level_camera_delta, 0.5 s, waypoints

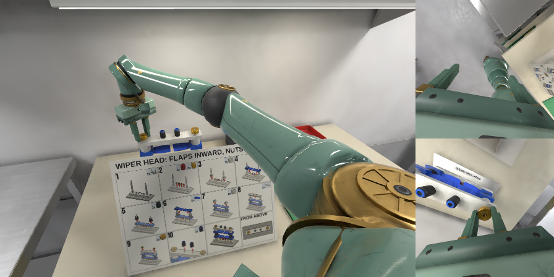R -221 357 519, 0 100 0, -63 0 -78, 28. L -484 166 -67, 0 100 0, 66 0 75, 110. Base. Head -49 35. Camera 568, 0 58 81, 100 0 0

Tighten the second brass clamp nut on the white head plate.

R501500500499498500515 L501500500 B500500500 E501500
